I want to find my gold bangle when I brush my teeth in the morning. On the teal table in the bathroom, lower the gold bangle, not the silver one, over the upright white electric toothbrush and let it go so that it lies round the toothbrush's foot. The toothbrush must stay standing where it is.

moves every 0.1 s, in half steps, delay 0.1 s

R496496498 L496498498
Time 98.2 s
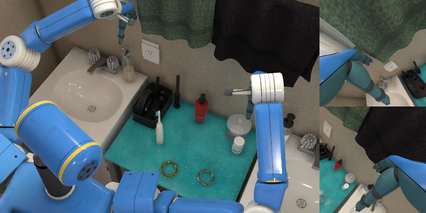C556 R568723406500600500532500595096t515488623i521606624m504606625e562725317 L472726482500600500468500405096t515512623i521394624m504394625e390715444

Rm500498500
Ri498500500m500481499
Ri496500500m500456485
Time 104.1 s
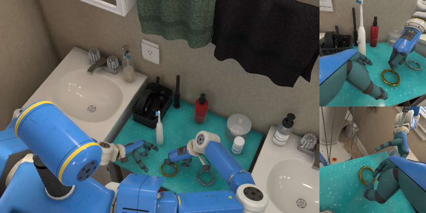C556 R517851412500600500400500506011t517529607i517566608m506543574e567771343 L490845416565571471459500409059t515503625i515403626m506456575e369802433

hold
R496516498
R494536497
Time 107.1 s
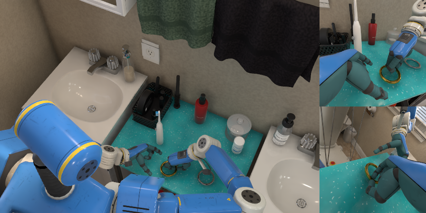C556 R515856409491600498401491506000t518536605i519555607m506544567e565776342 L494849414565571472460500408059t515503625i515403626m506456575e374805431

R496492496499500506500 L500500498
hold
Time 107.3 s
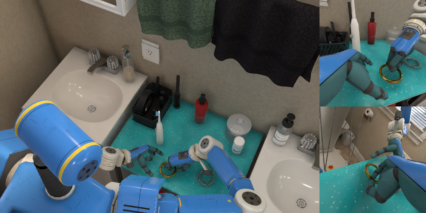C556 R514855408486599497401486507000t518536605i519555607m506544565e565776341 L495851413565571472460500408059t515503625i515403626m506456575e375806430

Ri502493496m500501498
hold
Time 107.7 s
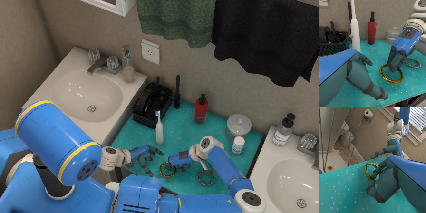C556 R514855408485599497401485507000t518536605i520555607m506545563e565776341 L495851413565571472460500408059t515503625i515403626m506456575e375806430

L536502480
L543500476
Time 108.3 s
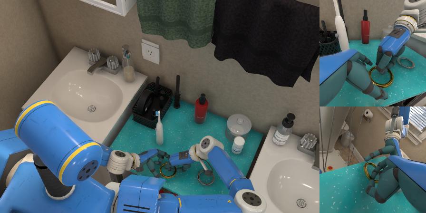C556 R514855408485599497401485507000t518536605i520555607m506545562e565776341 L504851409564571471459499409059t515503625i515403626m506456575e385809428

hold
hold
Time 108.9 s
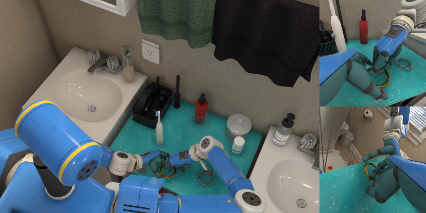C556 R514855408485599497401485507000t518536605i520555607m506545562e565776341 L506851408564571471459500409059t515503625i515403626m506456575e387809428

Rt501506498i500492495 L496500496495500493500
L496500496495500493500
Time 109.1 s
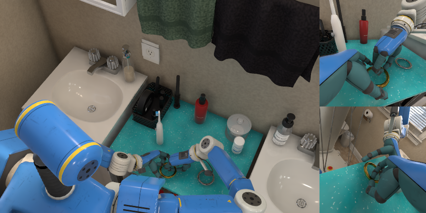C556 R514855408485599497401485507000t518536605i520555607m506545562e565776341 L506852408565570470459499409059t515503625i515403626m506456575e386809428

hold
hold
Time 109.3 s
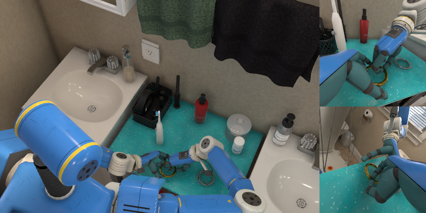C556 R514855408485599497401485507000t518536605i519555607m506545562e565776341 L506852407566568469459498409059t515503625i515403626m506456575e385810427

hold
L498498502504498500500
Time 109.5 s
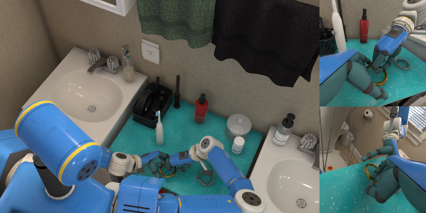C556 R514855408485599497401485507000t518536605i519555607m506545562e565776341 L506852407567568469459498409059t515503625i515403626m506456575e385810427

L500498502506498501500
L500498502508500501500
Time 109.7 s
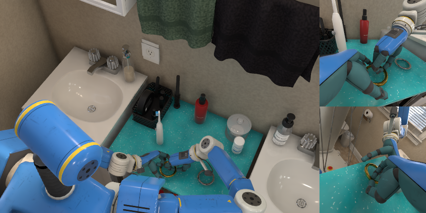C556 R514855408485599497401485507000t518536605i519555607m506545562e565776341 L506852408567568469460499409059t515503625i515403626m506456575e385810426

L500496502508500501500
hold
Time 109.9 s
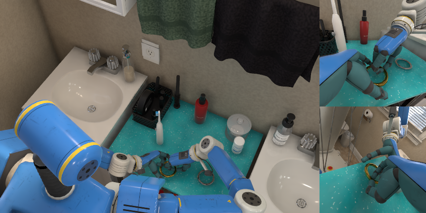C556 R514855408485599497401485507000t518536605i519555607m506545562e565776341 L506852408566569472460501409059t515503625i515403626m506456575e385811426

hold
hold
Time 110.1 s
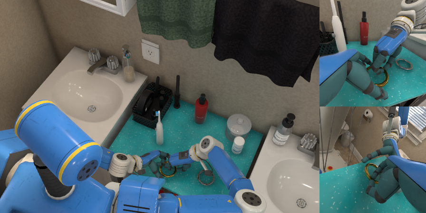C556 R514855408485599497401485507000t518536605i519555607m506545562e565776341 L506852408566570473460503408059t515503625i515403626m506456575e386811426

hold
L496498500
hold
L496500500
hold
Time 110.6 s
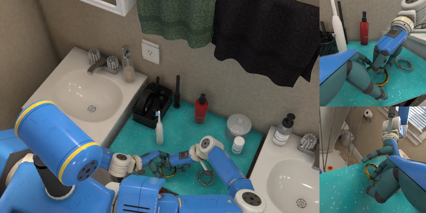C556 R514855408485599497401485507000t518536605i519555607m506545562e565776341 L506852408566570473460503408059t515503625i515403626m506456575e386811426

hold
hold
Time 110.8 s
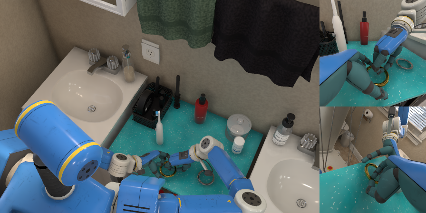C556 R514855408485599497401485507000t518536605i519555607m506545562e565776341 L506852408566570473460503408059t515503625i515403626m506456575e385811426

L498494498
L498492498
Rt501505499 L498492498502502502500
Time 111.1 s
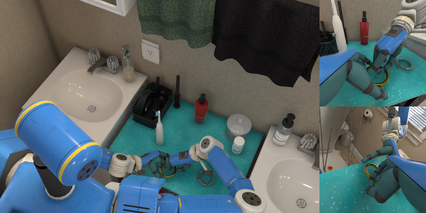C556 R514855408485599497401485507000t518536605i519555607m506545562e565776341 L506852408566570473460502408059t515503625i515403626m506456575e385811426

hold
L498498500500500500500
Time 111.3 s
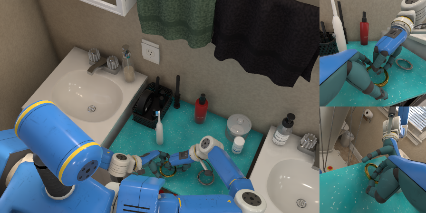C556 R514855408485599497401485507000t518536606i519555607m506545562e565776341 L506852408566570473460503408059t515503625i515403626m506456575e386810426

hold
hold
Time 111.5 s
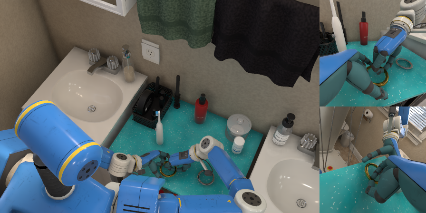C556 R514855408485599497401485507000t518536606i519555607m506545562e565776341 L506852408565571473459503409059t515503625i515403626m506456575e386810427

L500494500500500504500t500489500i500511500
L500494500499500508500
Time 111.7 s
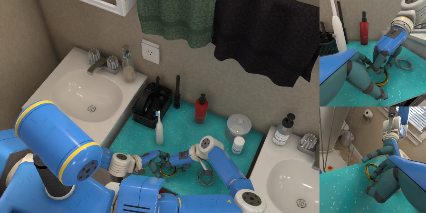C556 R514855408485599497401485507000t518536606i519555607m506545562e565776341 L506852408566570473460502408059t515503625i515403626m506456575e386810426

L500494500499500508500t500490500i500510500
Lt500499500i500498500
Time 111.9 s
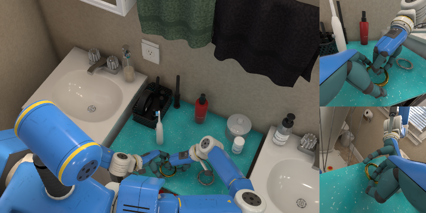C556 R514855408485599497401485507000t518536606i519555607m506545562e565776341 L506851408564572473460501408047t515496625i515411626m506456575e387809427

Lt500499500i500502500m500500499
Lt500496500i500506500m500500497
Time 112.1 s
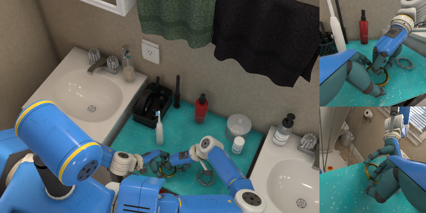C556 R514855408485599497401485507000t518536606i519555607m506545562e565776341 L506851408563573472460500408046t515495625i515411626m506456575e388809428

hold
Lt500495500i500506500m500500497
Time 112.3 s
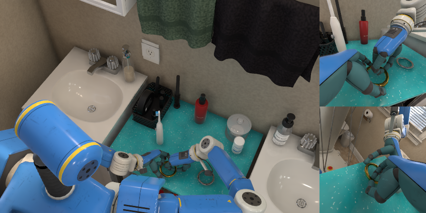C556 R514855408485599497401485507000t518536606i519555607m506545562e565776341 L506851408563573472460500408047t515495625i515411626m506456574e388809428

Lt500494500i500506500m500500497
Lm500500497
Lm500500497
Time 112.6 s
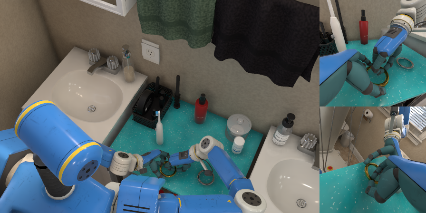C556 R514855408485599497401485507000t518535606i519555607m506545562e565776341 L506851409563573472460500408046t515495625i515412625m506456571e388809428

Lm500500497
hold
Lm500500497
hold
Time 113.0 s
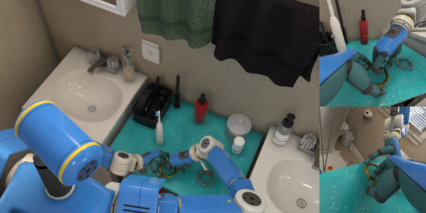C556 R514855408485599497401485507000t518535606i519555607m506545562e565776341 L506851408563573472460500408045t515495625i515412625m506456566e388809428

Rt500503499i501496497
Rt500500499i500499500
Rt500498500i500502500
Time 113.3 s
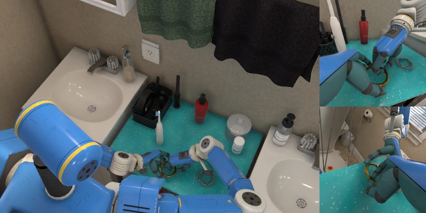C556 R514855408485599497401485507000t518535606i519555608m506545562e565776341 L506851408563573472460500408045t515495625i515412625m506456565e388809428

Rt500495501i499504500
Rt500493501i499508499m500499503
